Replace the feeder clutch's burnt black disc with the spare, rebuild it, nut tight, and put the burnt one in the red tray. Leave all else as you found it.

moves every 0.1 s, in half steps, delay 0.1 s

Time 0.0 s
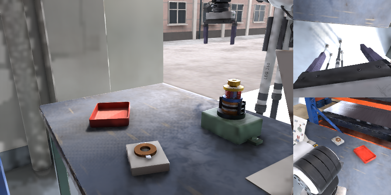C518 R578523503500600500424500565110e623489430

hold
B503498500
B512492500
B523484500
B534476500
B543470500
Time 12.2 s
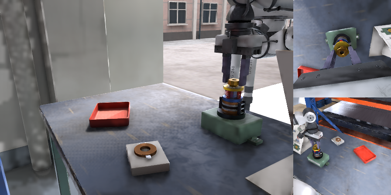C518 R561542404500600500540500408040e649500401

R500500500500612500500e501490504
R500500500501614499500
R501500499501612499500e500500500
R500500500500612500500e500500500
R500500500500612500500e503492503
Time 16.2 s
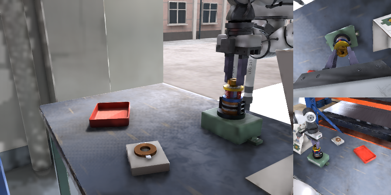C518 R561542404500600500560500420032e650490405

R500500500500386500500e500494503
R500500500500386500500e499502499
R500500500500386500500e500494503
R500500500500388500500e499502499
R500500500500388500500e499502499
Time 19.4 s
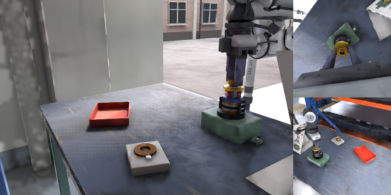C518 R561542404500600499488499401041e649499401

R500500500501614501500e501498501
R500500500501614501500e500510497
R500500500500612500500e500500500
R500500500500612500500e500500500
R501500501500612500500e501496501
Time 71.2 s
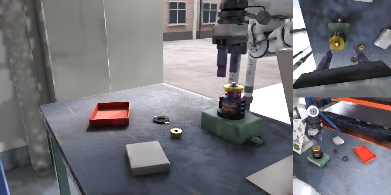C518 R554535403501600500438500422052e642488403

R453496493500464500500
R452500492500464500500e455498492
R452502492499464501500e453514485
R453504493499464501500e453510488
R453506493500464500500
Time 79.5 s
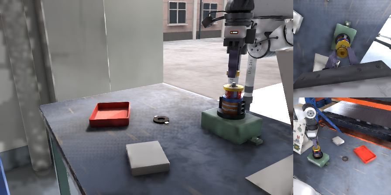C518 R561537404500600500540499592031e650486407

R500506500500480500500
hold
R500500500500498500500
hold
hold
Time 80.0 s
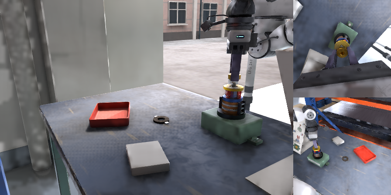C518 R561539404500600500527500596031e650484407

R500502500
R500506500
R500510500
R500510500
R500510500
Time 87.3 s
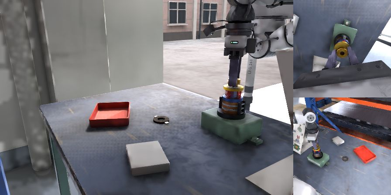C518 R561542404500600500534500594032e651486407

hold
R500500500501500499493
R500500500501500499504
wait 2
R501500501500548500500
R501500501500594500500
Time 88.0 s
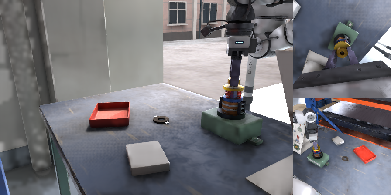C518 R561542404500600500533500594032e651487406

R501500501500612500500e497552477
R500500500500612500500
R500500500500612500500
R500500500500614500500
R500500500500614500500e497514494
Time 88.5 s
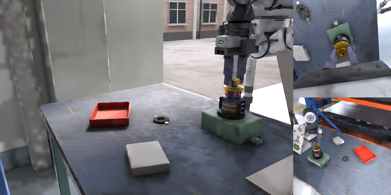C518 R561542404500600500598500521032e649499401

R500500500500612500500
R500500500500612500500e501496501
R500500500500614500500e500500500
R500500500500614500500e500492503
R500500500500612500500e500502500
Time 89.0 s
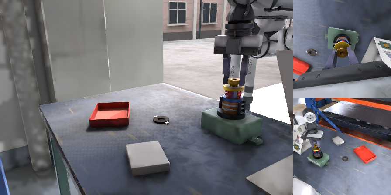C518 R561542404500600500567500425032e649499401

R500500500500612500500e500500500
R499500501500614500500e497498500
R499500501500614500500e501494501
R499500501500614500500e500500500
R499500501501612501500e500510497
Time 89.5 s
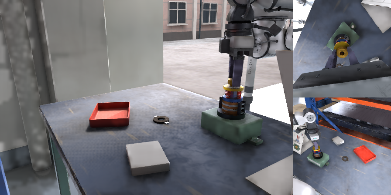C518 R561542404500600500469500405032e649499401

R499500501500612500500e500500500
R499500501500614500500e500498500
R499500501500614500500e501494501
R500500503500614500500
R500500503500612500500e501498501
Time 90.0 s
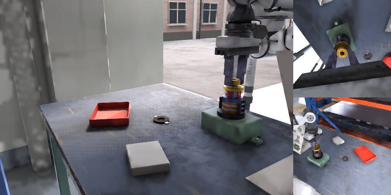C518 R561542403500600500401500489032e649500401

R500500503501612499500e500498500
R500500503501614499500e500490503
R500500503501614499500e499502499
R500500503501614499510
R501500501501614499508
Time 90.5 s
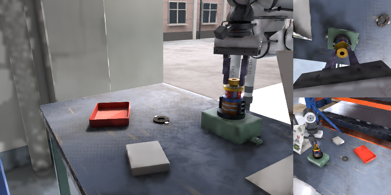C518 R561542403500600500432500574032e649502400

R501500501500606500500
R501500501500566500500
R501500501501524499500
hold
hold
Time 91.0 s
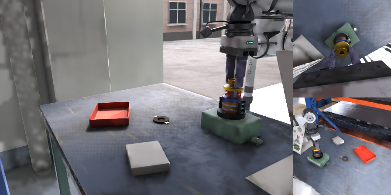C518 R561542404500600500487500599040e647507399

hold
R500500500
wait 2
R500500500500454500500e507478507
R500500500500408500500
R500500500499388501500
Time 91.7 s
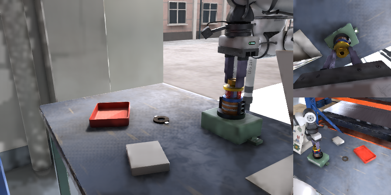C518 R561543404500600500447500585040e648503400

R500500500500388500500
R500500500500388500500
R500500500500388500500
R500500500500388500500e506450520
R500498500500386500500e503470511
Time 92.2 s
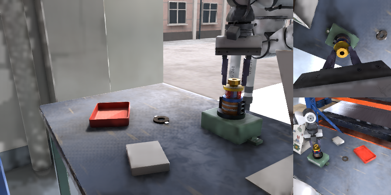C518 R561543404500600500400500507040e650492404

R500498500500386500500e503488506
R500500500500388500500e500502500
R500500500500388500500e501498501
R500500500500388500500e500500500
R500500500500388500500e501496501
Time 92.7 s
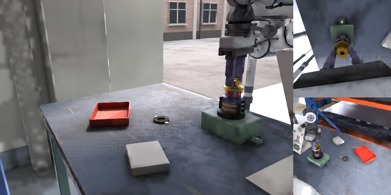C518 R561542404500600500443500418040e650490405

R500500500500388500500e500502500
R500500500500388500500e500500500
R500502500500388500500e499510496
R500500500500386500500e501498501
R500500500500386500500e499504499
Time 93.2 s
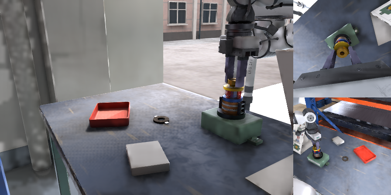C518 R561543404500600500542500409040e651490405

R500498500500388500500e500494503
R500500500500388500500e499502499
R500500500499388499500e499494501
R499502501500388500500e499502499
R500500500500386500500e500494503
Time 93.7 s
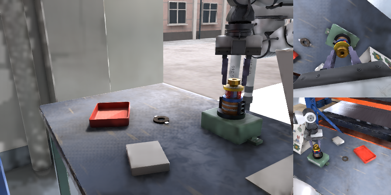C518 R561543404500600500600500501040e650490405

R500500500500386500500e499504499
R500500500500388500500e500494503
R500500500500388500486e499502499
R501500499500388500500e501492504
R500500500500396500500
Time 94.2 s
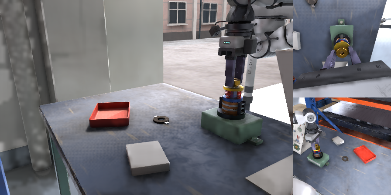C518 R561543404500600500558500581034e651489405

R500500500501434499500
R500500500501474499500
hold
R500500500500500500493
R500500500500502500504
hold
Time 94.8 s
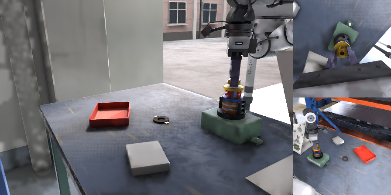C518 R561543404500600500532500595032e651486407

R500500500500500500500
hold
hold
R500500500500546500500e498526487
R500500500500592500500
R500500500500612500500
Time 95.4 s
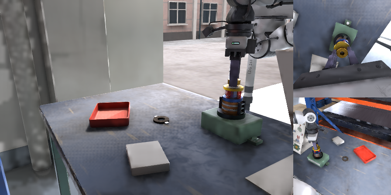C518 R561543404500600500561500579032e650490405

R500500500500612500500
R500500500500612500500
R500500500500614500500
R500500500500614500500e497516494
R500500500500612500500
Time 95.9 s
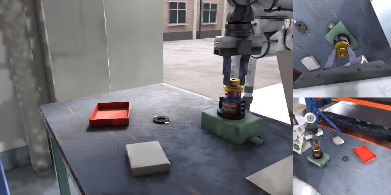C518 R561543404500600500597500477032e649499401

R500500500500612500500e500500500
R500500500500614500500e500498500
R500500500500614500500e501488504
R500500500500612500500
R500500500500612500500e500500500
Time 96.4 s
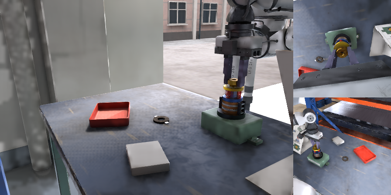C518 R561543404500600500539500408032e649500401

R500500500500614500500e500498500
R500500500500612500500e499504499
R500500500500612500500e500500500
R500500500500614500500e500500500
R500500500500614500500e500492503
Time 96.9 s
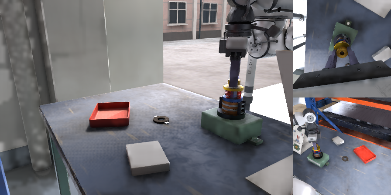C518 R561543404500600500432500427032e649500401

R500500500500612500500
R500500500500612500500e499496501
R501500501500614500500e500500500
R501500501500612500500e500492503
R501500501500612500500e500502500
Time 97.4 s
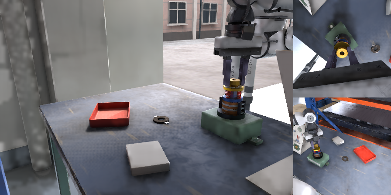C518 R561543404500600500402500521032e649500401

R501500501500614500500e500502500
R500500500500614500500e499502499
R501500501500612500510
R501500501500612500508
R501500501501606499500
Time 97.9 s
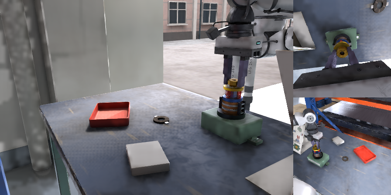C518 R561543404500600500459500591032e649504400

R501500501501568499500
hold
hold
R499500501500500500500
hold
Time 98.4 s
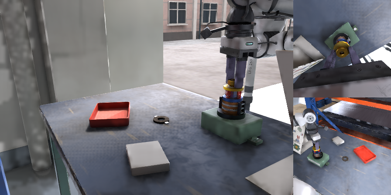C518 R561543404501600500488500599040e647507399

hold
hold
R499500499500454500500e507478507
R499500499500406500500
R501500499500388500500
R501500501500388500500
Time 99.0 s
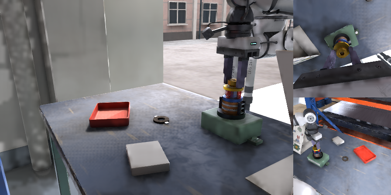C518 R561543404500600500447500585040e649501401

R500500500500388500500
R500498500500388500500
R500498500500386500500e506450520
R500500500500386500500e504470513
R500500500500388500500e503488506
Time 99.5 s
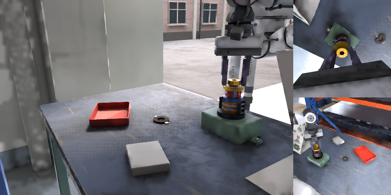C518 R561543404500600500400500497040e650490405

R500502500500388500500e500508497
R501500499500388500500e500500500
R500500500500388500500e500506497
R500500500500386500500e499496501
R500500500500386500500e499504499
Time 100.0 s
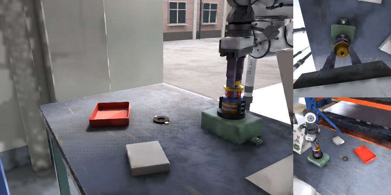C518 R561543404500600500452500413040e650490405

R500500500500388500500e500494503
R500500500500388500500e499504499
R500500500500388500500e500496503
R500500500500388500500e499504499
R500500500500386500500e499494501
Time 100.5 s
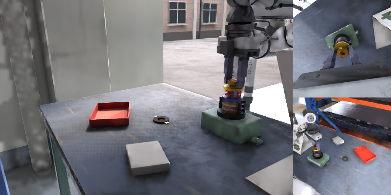C518 R561543404500600500560500420040e651490405

R500500500500386500500e499502499
R500500500500388500500e500494503
R500500500500388500500e499504499
R500500500500388500500e499502499
R500500500500388500500e499510496
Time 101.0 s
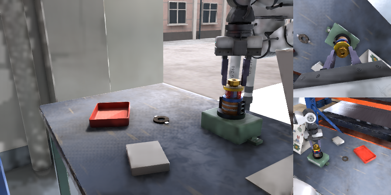C518 R561543404500600500599500511040e651490405

R500500500501386499500e497498500
R500500500500386500486e497500500
R500500500500388500500
R500500500500396500500e502472513
R500498500500432500500
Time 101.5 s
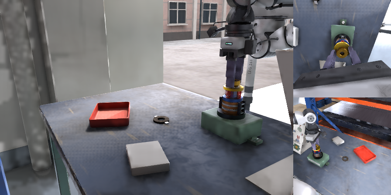C518 R561543404500600500542500591033e651487406

hold
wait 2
R500500500500500500493
hold
hold
R500500500500546500504
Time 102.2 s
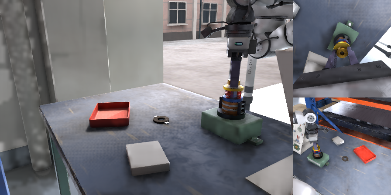C518 R561543404500600500532500595032e651486407

R500500500500594500500
R500500500500612500500
R500500500500612500500
R500500500500612500500e493548482
R500500500500612500500
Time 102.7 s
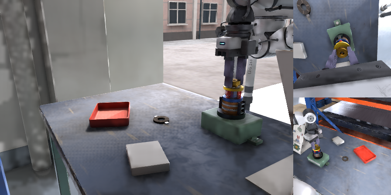C518 R561543404500600500596500529032e650497402

R500500500500614500500e497514494
R500500500500614500500
R500500500500612500500e503492503
R500500500500612500500
R500500500500612500500e500500500
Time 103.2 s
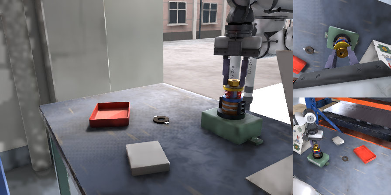C518 R561543404500600500573500432032e649500401

R500500500500614500500e500498500
R500500500500614500500e500500500
R500500500500612500500e499496501
R500500500500612500500e500500500
R500500500500612500500e501496501
